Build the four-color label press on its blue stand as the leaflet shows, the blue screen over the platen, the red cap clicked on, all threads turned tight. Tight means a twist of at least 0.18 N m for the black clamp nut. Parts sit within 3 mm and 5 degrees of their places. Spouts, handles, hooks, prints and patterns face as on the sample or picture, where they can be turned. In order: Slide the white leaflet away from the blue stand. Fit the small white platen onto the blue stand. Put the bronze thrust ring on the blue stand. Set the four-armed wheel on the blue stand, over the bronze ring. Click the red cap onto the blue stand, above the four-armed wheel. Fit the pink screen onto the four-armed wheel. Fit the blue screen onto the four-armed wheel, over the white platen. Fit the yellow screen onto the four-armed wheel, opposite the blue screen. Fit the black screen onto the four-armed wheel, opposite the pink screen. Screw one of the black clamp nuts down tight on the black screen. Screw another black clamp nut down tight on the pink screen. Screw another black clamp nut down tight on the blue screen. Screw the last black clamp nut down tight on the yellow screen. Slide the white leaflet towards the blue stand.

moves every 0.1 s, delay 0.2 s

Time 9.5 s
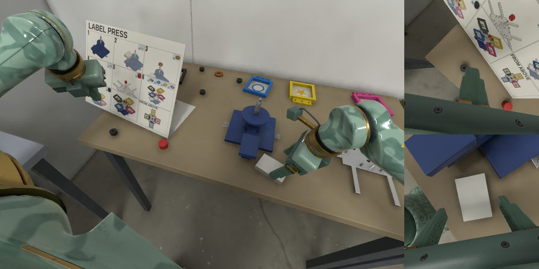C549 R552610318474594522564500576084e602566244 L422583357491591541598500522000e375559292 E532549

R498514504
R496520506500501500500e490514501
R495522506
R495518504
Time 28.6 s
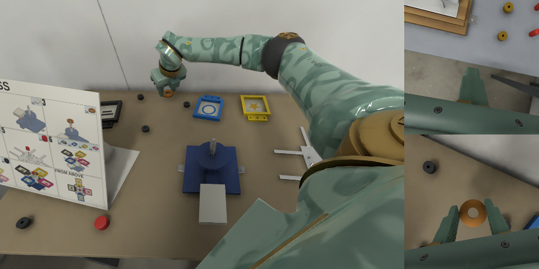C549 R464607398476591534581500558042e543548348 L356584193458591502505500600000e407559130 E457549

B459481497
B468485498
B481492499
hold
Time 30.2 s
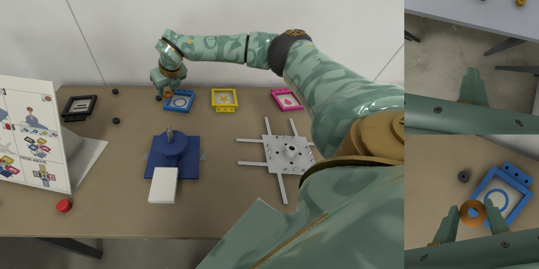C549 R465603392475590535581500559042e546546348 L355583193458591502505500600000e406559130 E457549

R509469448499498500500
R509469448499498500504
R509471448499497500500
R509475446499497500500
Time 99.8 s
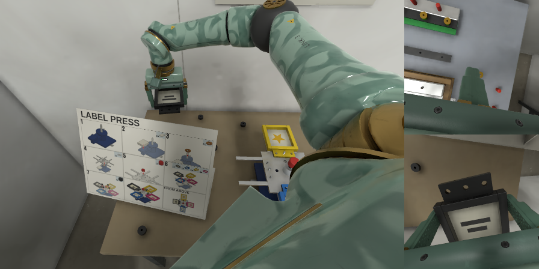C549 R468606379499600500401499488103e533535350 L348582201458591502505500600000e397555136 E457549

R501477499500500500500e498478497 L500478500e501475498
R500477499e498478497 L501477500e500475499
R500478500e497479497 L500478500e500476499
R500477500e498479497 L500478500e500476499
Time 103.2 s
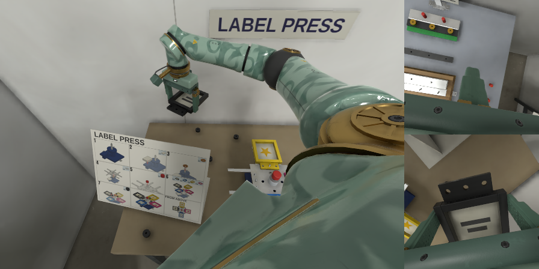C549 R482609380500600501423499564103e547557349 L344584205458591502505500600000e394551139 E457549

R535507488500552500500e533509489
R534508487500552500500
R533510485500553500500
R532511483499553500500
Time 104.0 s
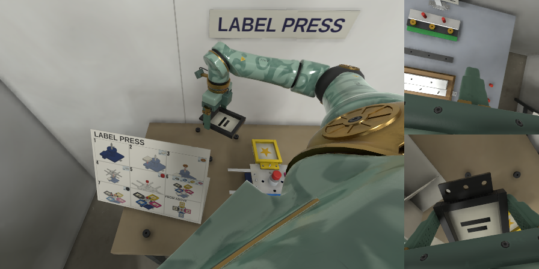C549 R511616369500600500564500577103e577561339 L344584205458591502505500600000e394551139 E457549

R526519475499552500500
R525521473499552500500
R524522471499552500500
R522524468499552500500e513474494
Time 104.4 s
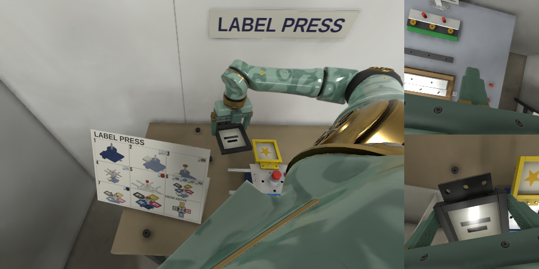C549 R523624360499600500600501509103e589557331 L344584205458591502505500600000e394552139 E457549

R519524469499548500500e506477499
R515521472499540500500e507495494
R513519475499535500500e511515485
R513519475499535500500e516527475
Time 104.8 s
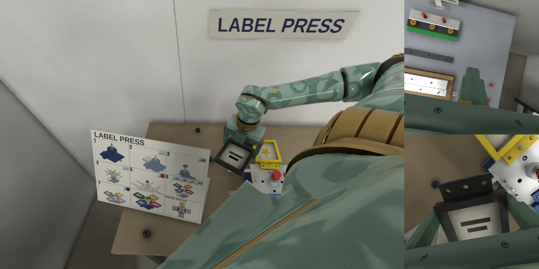C549 R532634347499600501578501438103e595547329 L344585205458591502505500600000e394552139 E457549

R513521474500537500500e516532470
R512521474500537500500e515530468
R510517478500531500500
R507512483500523500500
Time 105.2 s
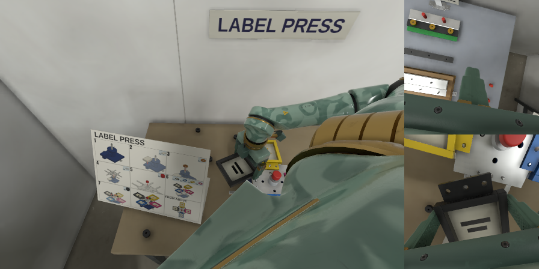C549 R537643336499600501535501406103e601557319 L344585205458591502505500600000e394552139 E457549

R505508489499514500500
R503504494499508500500
R501502498
hold
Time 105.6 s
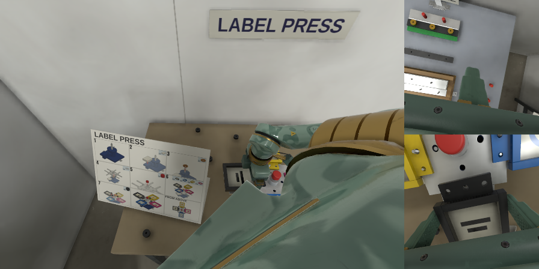C549 R541649329500600501500501400103e604565309 L344585205458591502505500600000e394552140 E457549

hold
hold
hold
R499501502501500501500
R498502503
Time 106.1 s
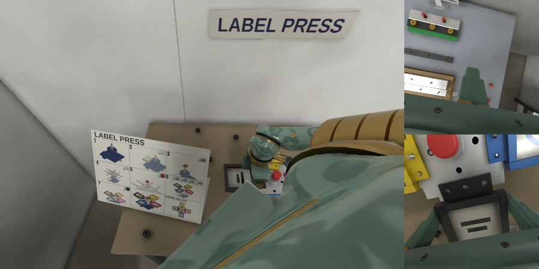C549 R541650328500600500497500400103e604566308 L344585205458591502505500600000e394552139 E457549

R498502503500500501500
R498502503
R498503502
R498503502500500501500
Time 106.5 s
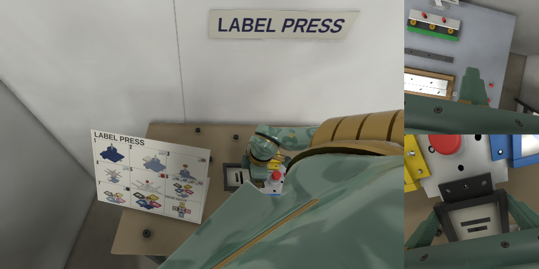C549 R540651330499600501497501400103e604567308 L344585205458591502505500600000e394552139 E457549

R498502503
R499502503
R499504501
R499505500
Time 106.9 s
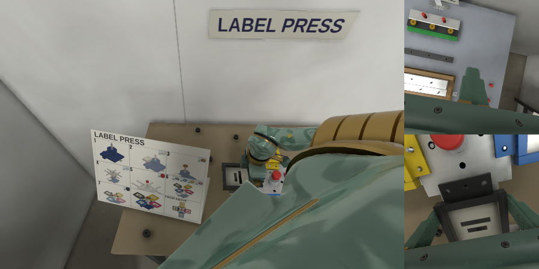C549 R539652331498600501497501400103e603569308 L344585205458591502505500600000e394552139 E457549

R500505500
R500505500
R500505500
R500505500
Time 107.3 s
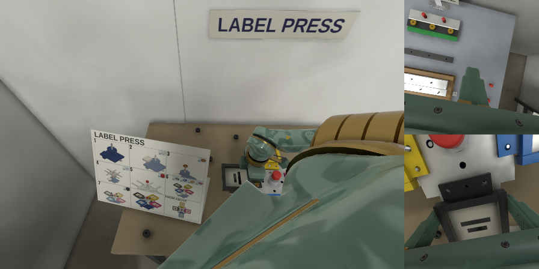C549 R539655331498600501497501400103e603570308 L344585205458591502505500600000e394552139 E457549

R500505500
R500505499
R500505500
R500504500
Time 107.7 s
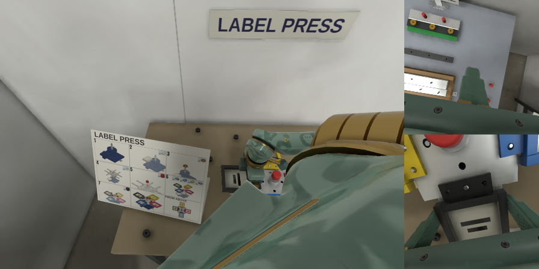C549 R539657331498600501497501400103e602572307 L344585205458591502505500600000e394552139 E457549

hold
hold
hold
R500499500500500501510
hold
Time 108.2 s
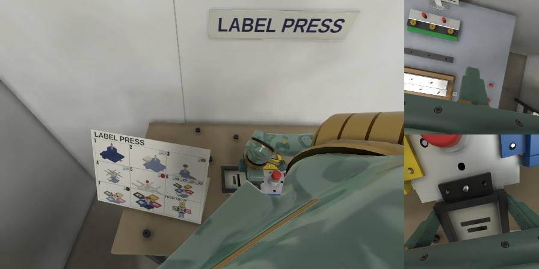C549 R539659331498600501497501400103e602574306 L344585205458591502505500600000e394552139 E457549

hold
hold
hold
hold
hold
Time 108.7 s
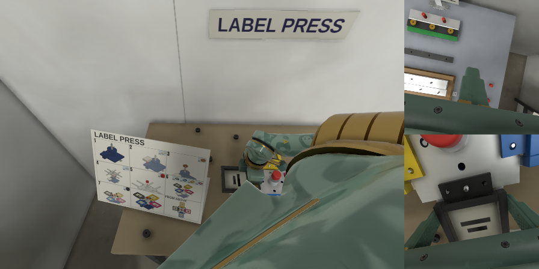C549 R539659331497600501497501400103e602573306 L344585205458591502505500600000e394552139 E457549

hold
hold
R500491500 L506497494
R498482498500498500500e503486509 L512494487
R492475493500490499500 L517491481
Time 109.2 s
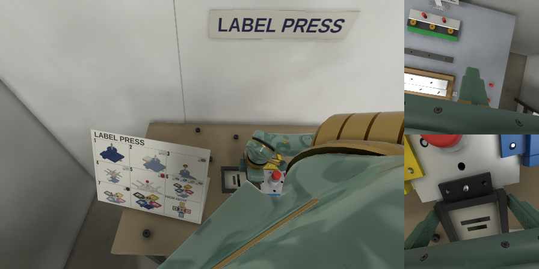C549 R539658331497600501497501400110e602573306 L344584205458591502505500600000e394552139 E457549

R484473487500480499500 L520490478
R472478479500467500500 L516492482500499500500
R465485473500457500460 L511495488
R467489475500459500460 L505497494
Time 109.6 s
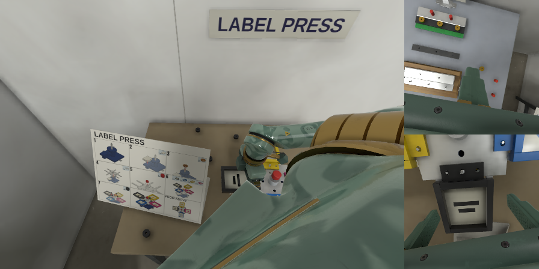C549 R534647327498600500518501402110e602566313 L351580197458591502505500600000e400560136 E457549

R472492479500467500460e477512518
R475494481500471500475e473503526
R476495483500472500500e469497530
R476495483499471500500e466496530 L500500500
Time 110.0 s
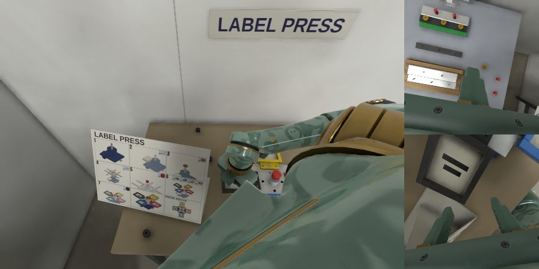C549 R521643317499600500568501427048e593571321 L353580195458591502504500600000e403562135 E457549

R476496483499471500500e463498527
R476497484500471500500e461501523
R470499482500464500500e452505521
R460502479500454500500e440511518
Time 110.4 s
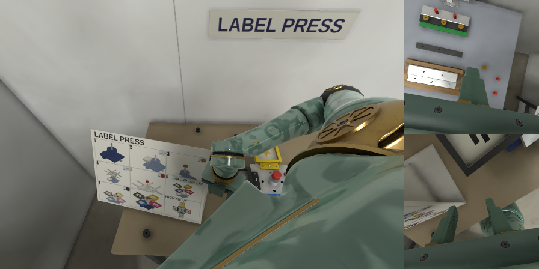C549 R510642309499600499592500462046e578570334 L353580195458591502504500600000e403562135 E457549

R453507479501449499500
R451511480501447500500
R450517483500447500500
R449522487500447500500
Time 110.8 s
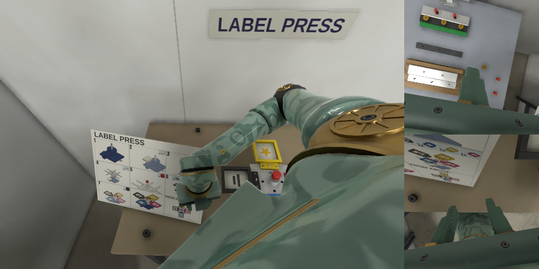C549 R492644301501600500595499530046e554574341 L353580195458591502504500600000e403562134 E457549

R448526490500448500500
R448528491500448501500
R451527492500452501500
R457524493500458501500
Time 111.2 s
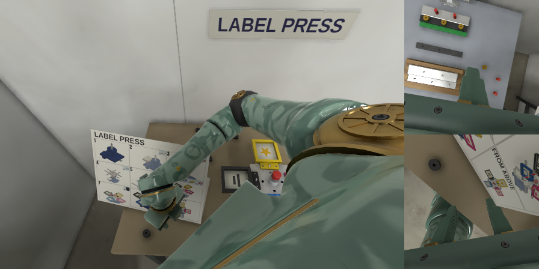C549 R470654296502600500546499589046e526578339 L353580195458591502504500600000e403562135 E457549

R465519495500465501500
R473515495499473501500
R480511497499481501500
R488507498500488501500
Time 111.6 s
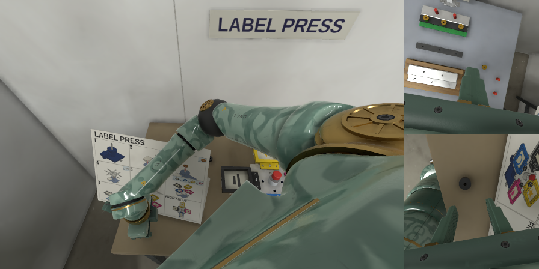C549 R452664293501600501488499599046e506578332 L353580195458591502504500600000e403562135 E457549

R494504499500493501500
R498501500
hold
hold
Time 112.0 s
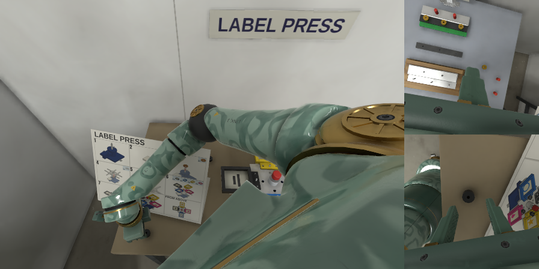C549 R447667292500600501472499596046e501579328 L353580195458591502504500600000e403562135 E457549

R500501499
R501508498
R502516497
R503523497
R502526498
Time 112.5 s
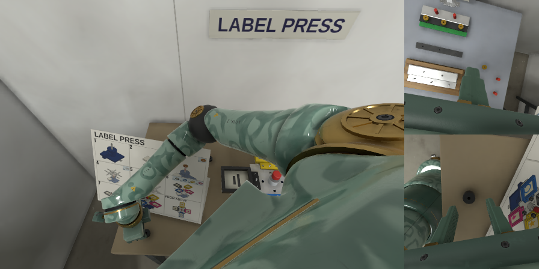C549 R447668292500600500472500596046e501579327 L353580195458591502504500600000e403562135 E457549

R501521499
R500514499
R500507500
hold
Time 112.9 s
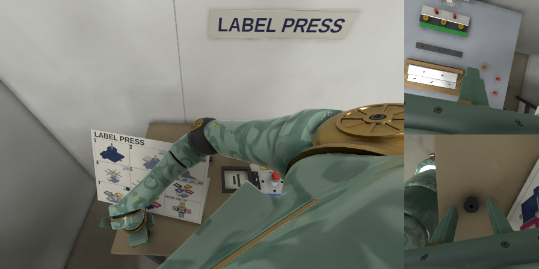C549 R448678291500600500472500596046e501585322 L353580195458591502504500600000e403562135 E457549

hold
R500499500500500500460
R500499500500500500460
R500500500500500500468
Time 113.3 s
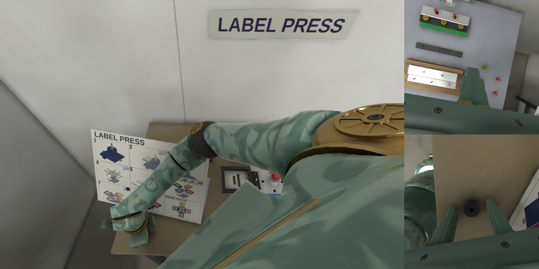C549 R448680291500600500472500596046e501586321 L353580195458591502504500600000e403562135 E457549

hold
R501498500
R501491500
R503483501500499500500
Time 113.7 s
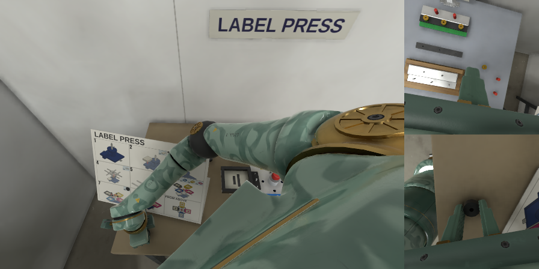C549 R448680291500600500472500596025e501586321 L353580195458591502504500600000e403562135 E457549

R512474503500496500500
R523469505500492500500
R539473508500487499500
R552478511500482499500
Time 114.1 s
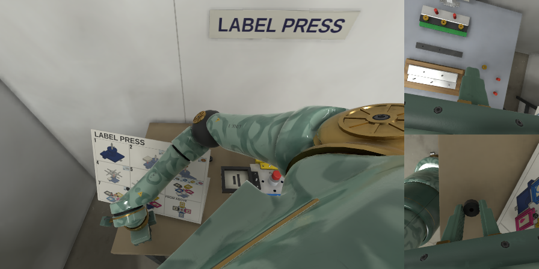C549 R452671292499600501468499595025e503582326 L353580195458591502504500600000e403562135 E457549

R559480513500479499500
R563479514500478499500
R563479513500478499500
R563479513500478499500
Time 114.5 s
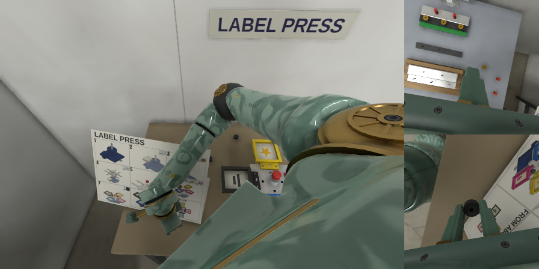C549 R473661296499600501444498583025e515572340 L353580195458591502504500600000e403562135 E457549

R563480514500478499500
R563481515500478499500e565476509
R561482516500478500500e582482498
R562485520500477500500e589480486
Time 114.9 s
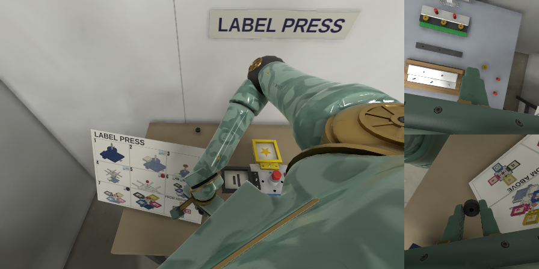C549 R500652303499600501420498560025e536560349 L353580195458591502504500600000e403562135 E457549

R561489525500477500500e592477472
R557493529500478500500e587478460
R553498532501479500500e572480455
R546502533501480500500e551482461
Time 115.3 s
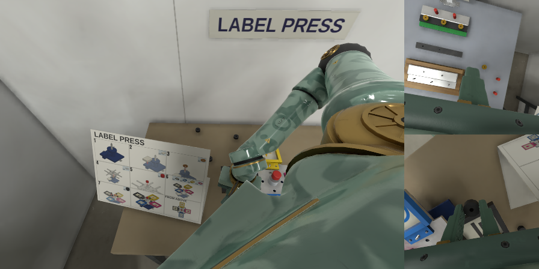C549 R526646312498600500405498530025e574551343 L353580195458591502504500600000e403562134 E457549

R537504531501483500500e531486473
R528504527501487500500e517490484
R519503519501491499500
R511502511500495499500
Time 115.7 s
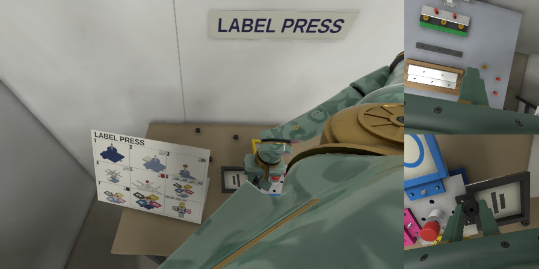C549 R544648325497600500400497504025e597543327 L353580195458591502504500600000e403562135 E457549

R505501505500498500500
hold
hold
hold
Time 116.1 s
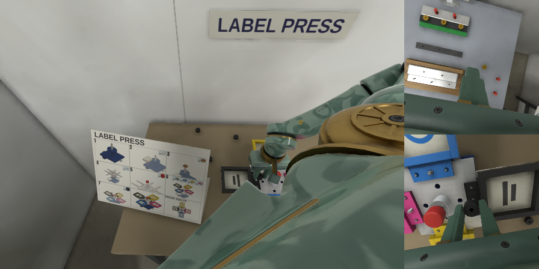C549 R549648330498600500400498497025e600541324 L353580195458591502504500600000e403562135 E457549

hold
hold
R499500500
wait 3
R500501500
R499502501500500499500
R499504501
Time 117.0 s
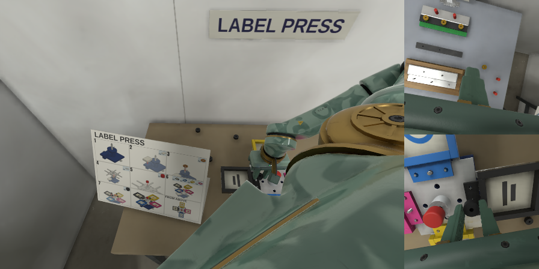C549 R549648330498600500400498497025e600541324 L353580195458591502504500600000e403562135 E457549

R499504502
R499504502501500499500
R499504502
R499504501
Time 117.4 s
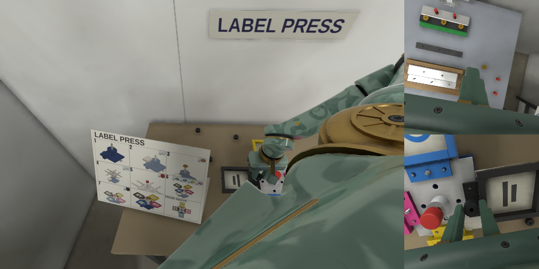C549 R548650330499600500400499497025e598542325 L353580195458591502504500600000e403562135 E457549

R500504500
R500505500
R500505500
R500504500
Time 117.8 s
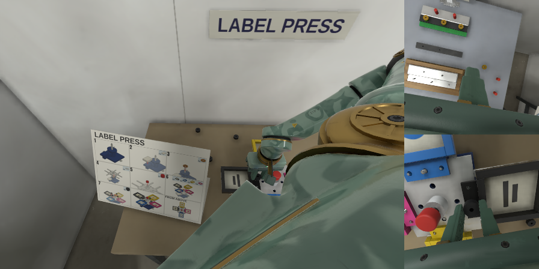C549 R548652331499600501400499497025e597543327 L353580195458591502504500600000e403562135 E457549

R500504500
R500503500
hold
R500500500
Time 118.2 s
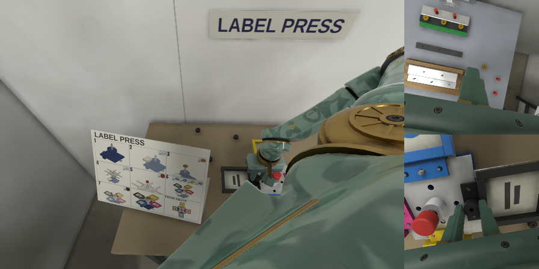C549 R548654331500600501400500497025e595544329 L353580195458591502504500600000e403562135 E457549

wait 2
R500500500500508500500
R500501500500519500500
R500501500500534500500
R500501500499548501500
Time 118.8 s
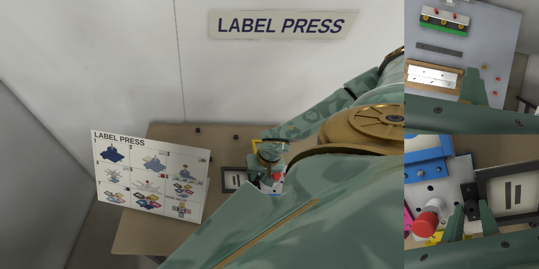C549 R548654331500600501400500501025e595544329 L353580195458591502504500600000e403562135 E457549

R500501500499555501500
R500501500500557500500
R500501500500556500500
R500501500499556501500
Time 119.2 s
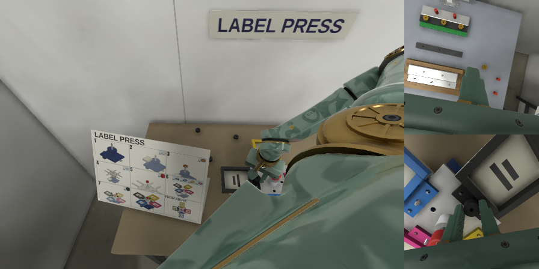C549 R548654331500600501421499561025e595544329 L353580195458591502504500600000e403562135 E457549

R500501500500557501500
R500501500500556501500
R500501500499556501500
R500501500499556501500
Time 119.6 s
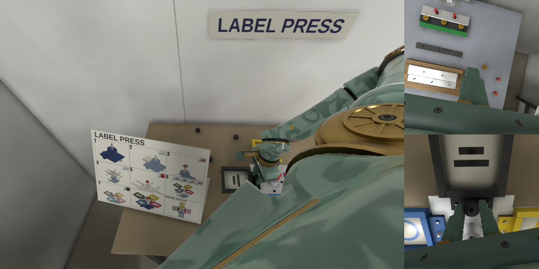C549 R548654331500600501492499600025e595544329 L353580195458591502504500600000e403562135 E457549

R500500500499557500500
R500500500499557501500
R500500500499556501500
R500500499499556501500
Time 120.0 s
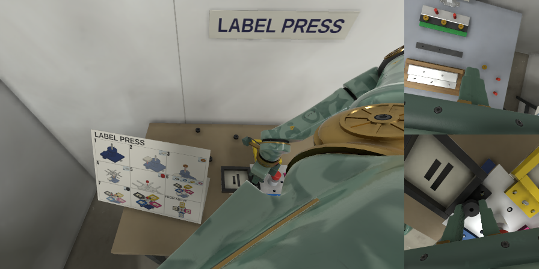C549 R548654331500600501569499572025e595544329 L353580195458591502504500600000e403562135 E457549

R500500499499556501500
R500501499499556501500
R500501499499556501500
R500500500499556502500
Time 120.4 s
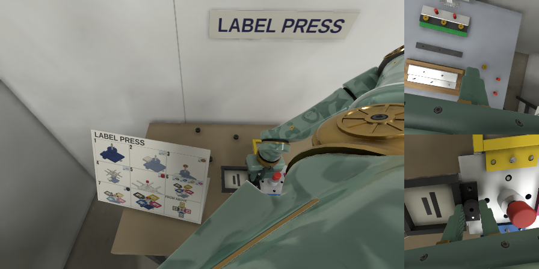C549 R548654331500600501600500497025e595544329 L353580195458591502504500600000e403562135 E457549

R500500500500556502500
R500500500500554501500
R500500500500545501500
R501500500500533501500
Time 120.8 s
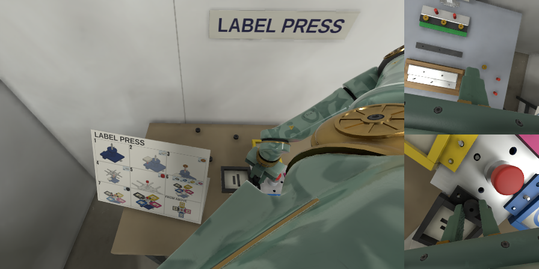C549 R548654331500600501565500424025e595544329 L353580195458591502504500600000e403562135 E457549

R501500500500525501500
R501501500500520500500
R501501500500512500500
hold
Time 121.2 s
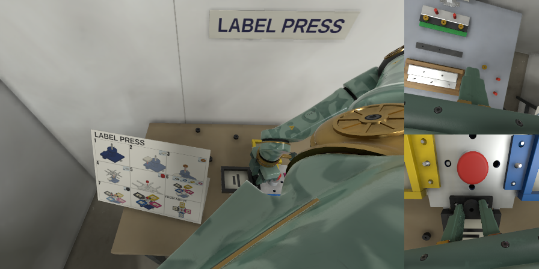C549 R548654331499600501516501401025e595544329 L353580195458591502504500600000e403562135 E457549

hold
R501499500500492499510
R501497500500481499500
R500496500501465500500
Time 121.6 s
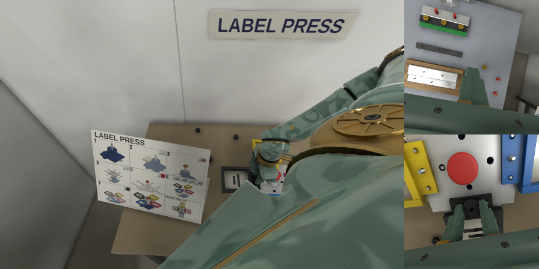C549 R548654331499600501505501400025e595544329 L353580195458591502504500600000e403562135 E457549

R500498500501451500500
R500500500500445500500
R500500500500444500500
R499499500501444500500
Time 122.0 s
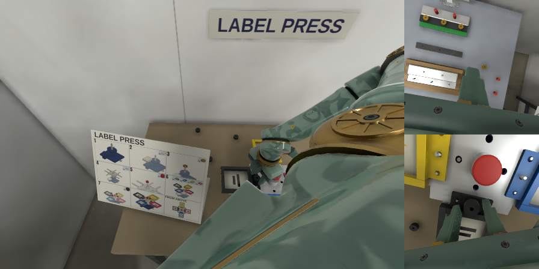C549 R548654331500600501551501414035e595544329 L353580195458591502504500600000e403562135 E457549

R500500499501444500500
R500500500500443500500
R500499500500444499500
R500500500501444499500
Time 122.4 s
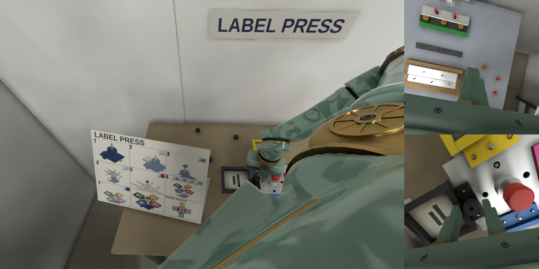C549 R548654331500600501598501480035e595544329 L353580195458591502504500600000e403562135 E457549

R500500500501444500500
R500500500500444500500
R501500499500444500500
R500499500500444500500
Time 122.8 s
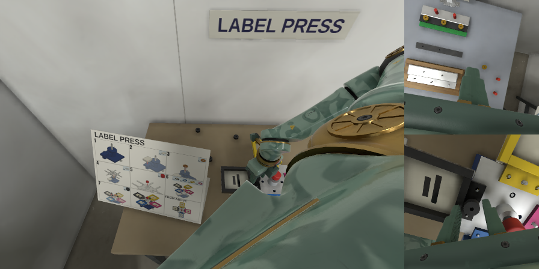C549 R548654331500600501580499559035e595544329 L353580195458591502504500600000e403562135 E457549

R500499500500444500500
R500500500500444500500
R500500500501444500500
R500500500501444500500
